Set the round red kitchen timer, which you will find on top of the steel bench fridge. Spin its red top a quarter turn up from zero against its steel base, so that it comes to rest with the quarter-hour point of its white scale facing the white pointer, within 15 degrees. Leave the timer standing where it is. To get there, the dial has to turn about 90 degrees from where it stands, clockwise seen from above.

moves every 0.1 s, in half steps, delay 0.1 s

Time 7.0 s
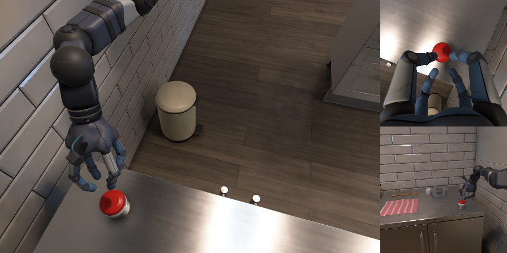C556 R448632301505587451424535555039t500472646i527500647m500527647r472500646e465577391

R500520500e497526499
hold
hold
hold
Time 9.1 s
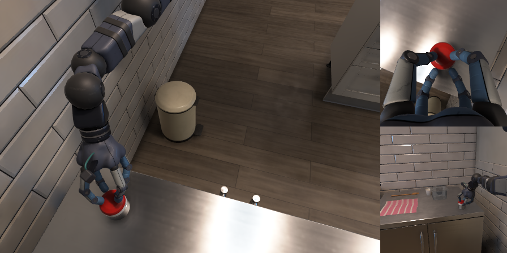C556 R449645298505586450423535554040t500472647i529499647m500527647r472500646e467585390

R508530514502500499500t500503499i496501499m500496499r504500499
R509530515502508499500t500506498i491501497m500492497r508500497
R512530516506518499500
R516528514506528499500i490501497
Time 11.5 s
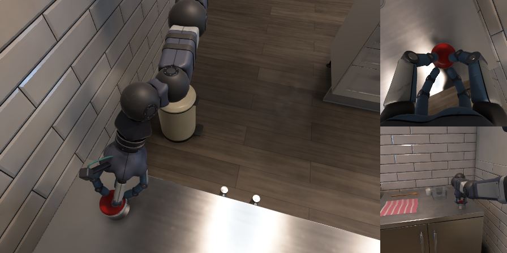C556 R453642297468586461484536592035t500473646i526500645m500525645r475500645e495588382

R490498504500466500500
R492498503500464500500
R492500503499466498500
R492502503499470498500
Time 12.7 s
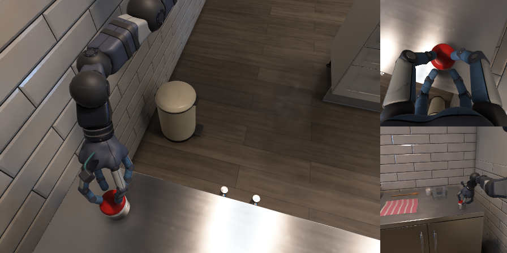C556 R449644298502587450426535558045t500470647i530500647m500531646r470500647e469587390

R501516506502498499500
R503512505
hold
R503510505
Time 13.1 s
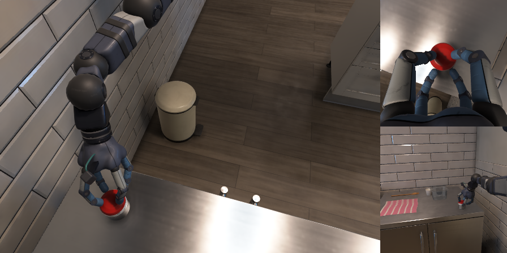C556 R449645298504586450424535555046t500469647i532499647m500531646r470500647e468586390

hold
Ri499501500r501500500
R505516509m500496500r503500500
R507526512t500503499i495501499m500496499r504500499
R508528514502508499500t500507498i490501497m500492497r508500497
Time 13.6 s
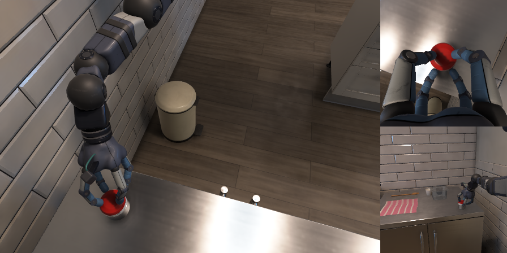C556 R449646298504586449424536555046t500469647i533499647m500530646r471500647e468586390

R511526514504516500500
R513526513506526499500
R515526512506532499500
R514526510507536500500
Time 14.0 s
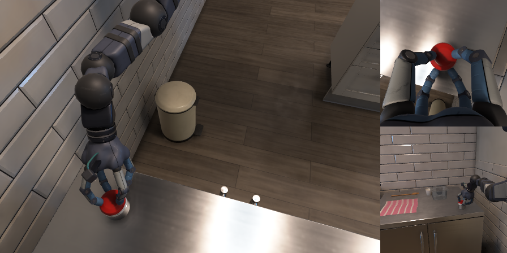C556 R450646298499585447431537562040t500469646i534499647m500525644r475501645e471595393

R514526510509538499500
R514526510508538497500
R514526508508538497500
R514526508508538497500
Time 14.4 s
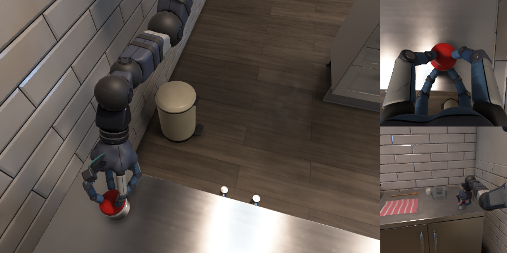C556 R451646298487585449447537576040t500469646i534499647m500525644r475501645e481603393

R514526508508538497500
R512526509508538497500
R512526509508538497500
R511526510508534497500
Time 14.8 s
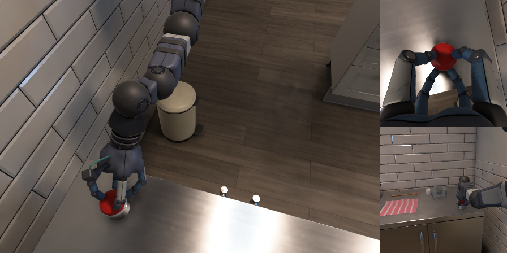C556 R452646297473585455473538588039t500469646i534499646m500525644r475501645e492598387

R509526511508528497500
R507526512505516497500
R507526515505506497500
hold
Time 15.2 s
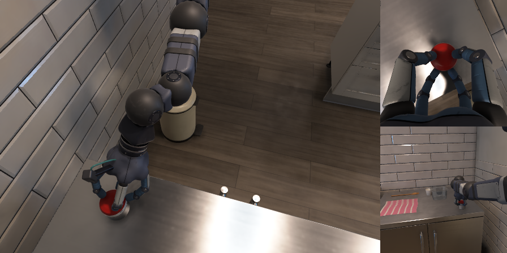C556 R453646297464585461490538592039t500470646i534499646m500525644r475501645e496589382

hold
R501504506507502496500t500505499i490501498m500499501r502499500
R500484500507500496500t500494501i502501500m500511503r490499502
R497472499507488496500t500477501i520501501m500528503r472499503
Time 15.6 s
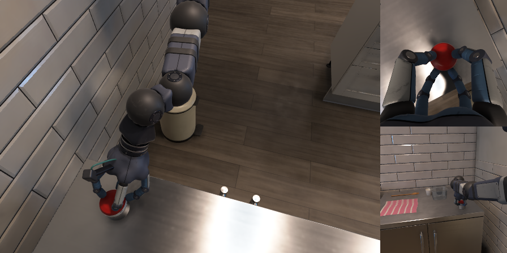C556 R453646297464585462491537592039t500470646i533499646m500525644r475501645e496588381

R495468503505474497500t500467501i533501501m500537502r463499502
R493470507503468498500t500473500m500530500r470500500
R495472508502468496500t500486499
R494472506502468496500i507500499
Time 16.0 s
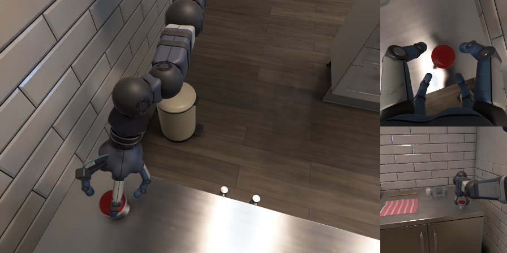C556 R453640297471587461479534592090t500446648i552500648m500552648r449500648e492589382

R496470509503468498500
R500462514503474498500
R499452517503482498500
R502448518506490499500
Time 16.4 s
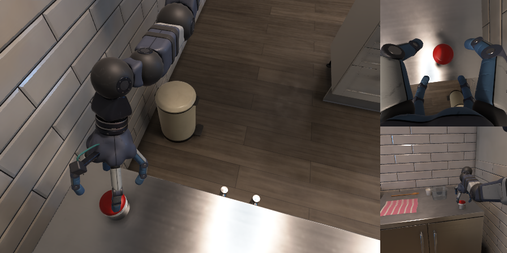C556 R452632299483589457457533584109t500437647i563500647m500563647r437500647e487592385

R507450519506496499500
R511452521506500499500
R509456525506502499500
R509462523506502499500
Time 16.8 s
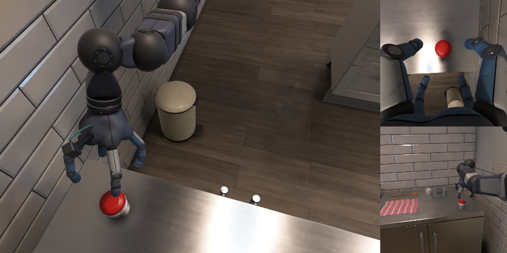C556 R453622304486590459453531583110t500437647i563500647m500563647r437500647e489580380

R507478515
R503494508
hold
hold
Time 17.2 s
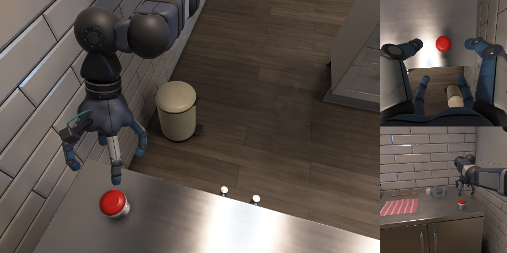C556 R454616307487591461454529584110t500437647i563500647m500563647r437500647e490572378

hold
hold
hold
hold
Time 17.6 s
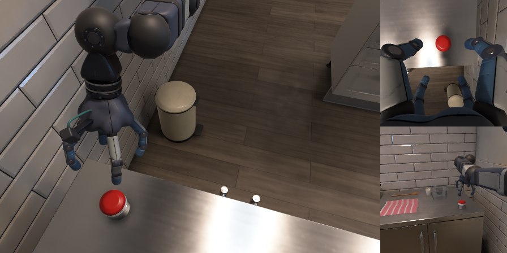C556 R454616307487591461454529584110t500437647i563500647m500563647r437500647e490572378

hold
hold
hold
hold
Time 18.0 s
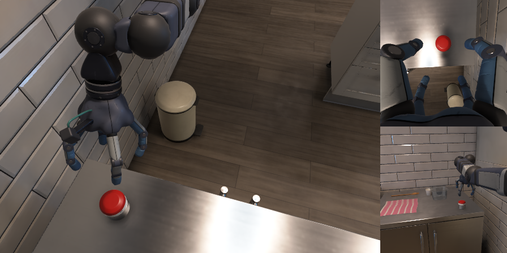C556 R454616307487591461454529584110t500437647i563500647m500563647r437500647e490572378

done
